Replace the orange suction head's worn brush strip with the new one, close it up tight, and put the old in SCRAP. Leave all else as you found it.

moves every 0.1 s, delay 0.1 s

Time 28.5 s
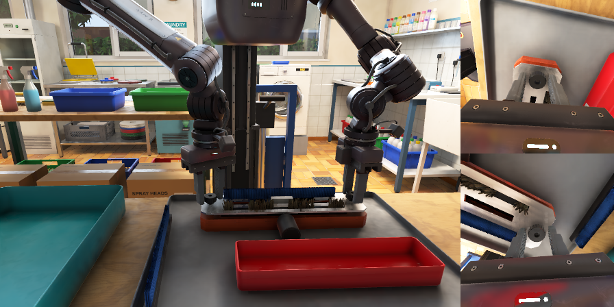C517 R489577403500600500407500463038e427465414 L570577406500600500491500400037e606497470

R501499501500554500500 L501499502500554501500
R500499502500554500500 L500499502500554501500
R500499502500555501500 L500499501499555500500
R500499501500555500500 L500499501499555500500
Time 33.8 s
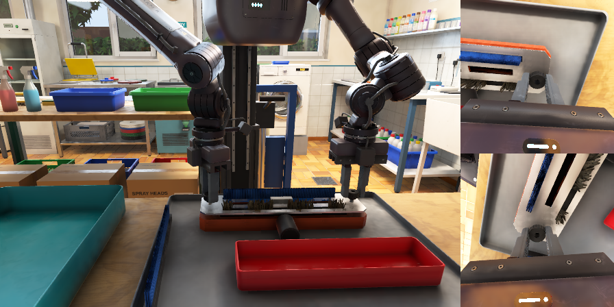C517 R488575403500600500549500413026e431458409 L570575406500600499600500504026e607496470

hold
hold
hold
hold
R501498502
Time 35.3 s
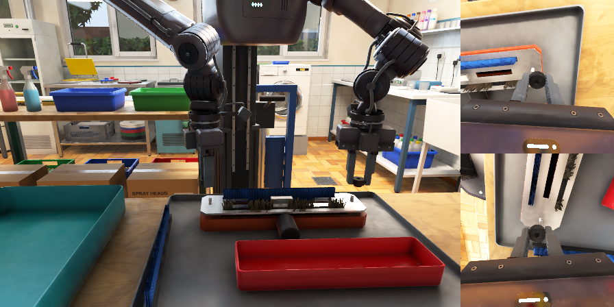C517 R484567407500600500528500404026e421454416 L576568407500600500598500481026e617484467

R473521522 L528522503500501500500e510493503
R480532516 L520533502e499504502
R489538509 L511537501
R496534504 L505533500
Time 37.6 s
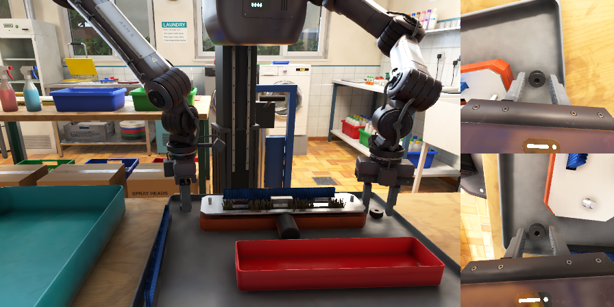C517 R472585414501600500521500402040e419460419 L586585407500600500596500473040e617485468

R498467492495512500490 L494467501496526500524
R496471482490509500500 L488471500493529499500
R493478474486505501500 L483478499490531498500
R491482468483503501500 L479482498488532497500
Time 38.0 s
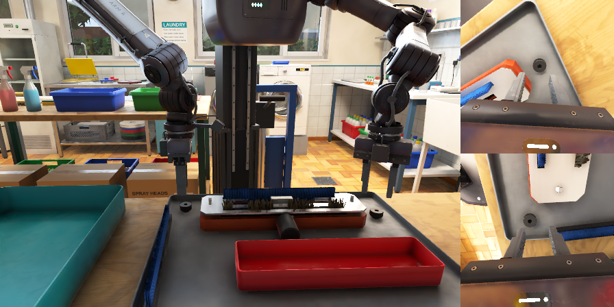C517 R471572409500599489507489401031e412454425 L582573407500600492578495437041e624479470

R491484467482501500500 L477485498486532495500
R492485469483500500500 L476485498486531494500
R493488476485501501500 L474487498487533492500
R496493485489501501500 L473490498488535489500
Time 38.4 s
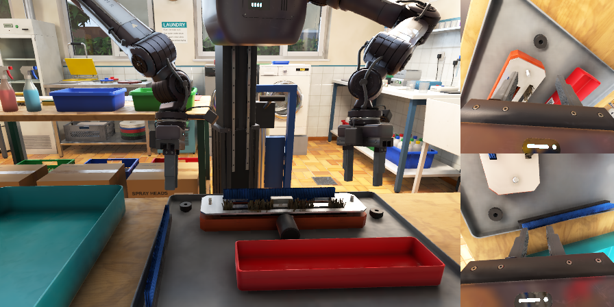C517 R467566394499593464505464407030e407452431 L572566405499596472538474411064e627476472

R499496493493500500500 L470494499489537486500
R500497497495500500500 L468496499491539483500
R500498500496500500500 L466498500492540481500e481489474
R500499501496500500500 L466499500492540480500e477485471
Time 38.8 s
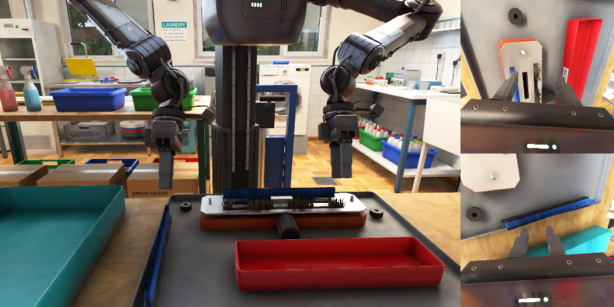C517 R466564391498589455504455411030e406452433 L558564404500591458476459412064e622473464

R500499501496500500500 L466498500492539478500
R501499501496500500500 L466498500493538477500
R501499500496500500500 L467498500493537477500
R501499500496499500500 L467498500493537476500
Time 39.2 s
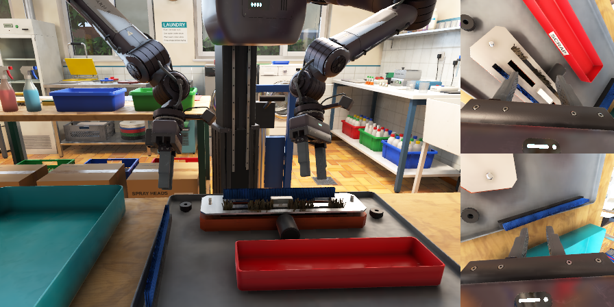C517 R466564390498586450504450414030e406453433 L543563403502585448420470448064e608467451

R500499501496500501500 L471501500494532477500
R500498501496500500500 L476505500495525481500
R501498501497500500500 L484507501496517487500
R501499501498500500500 L493507501498509494500
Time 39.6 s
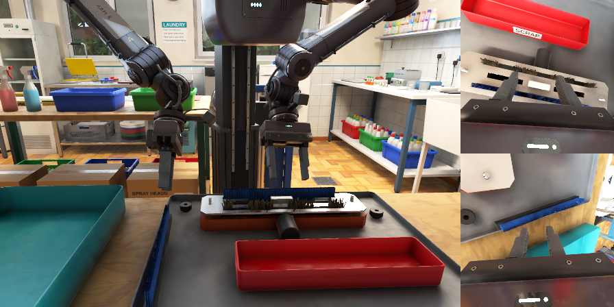C517 R466564390498584445505445417030e406453433 L531565403503580440400496491064e593464444

L499505501500503498500
R501499501499500500500 L501502501
hold
R500499502
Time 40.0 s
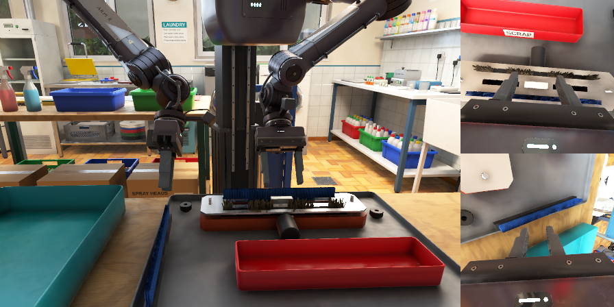C517 R466564390498583444505444417030e406453433 L530567403503579439400500496064e591464444

hold
hold
hold
R500500502
hold
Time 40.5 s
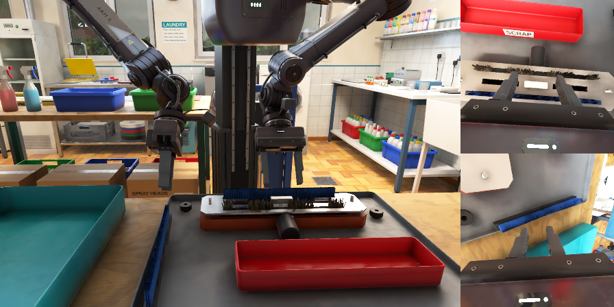C517 R466564390498583444505444417030e406453433 L530567403503579439400500496064e591465444

hold
R500499501
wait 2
L501502501
L500506501
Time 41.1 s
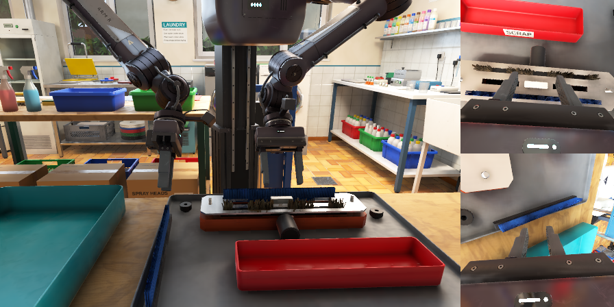C517 R466564390498583444505444417030e406453433 L530567403503579439400500496064e591465444

L500511501
L500515501
L500516502e498513504
L500514502e499513504
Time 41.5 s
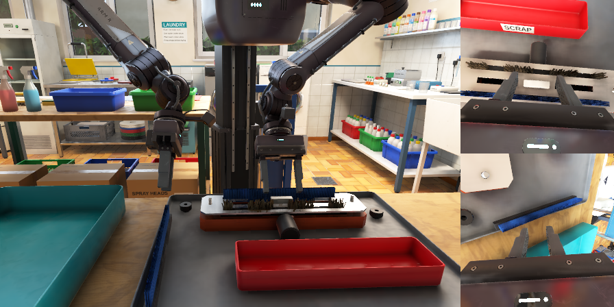C517 R466564390498583444505444417030e406453433 L529574402503579439400500496064e590468445

L501511501e498508502
L500506501
L500502502
hold
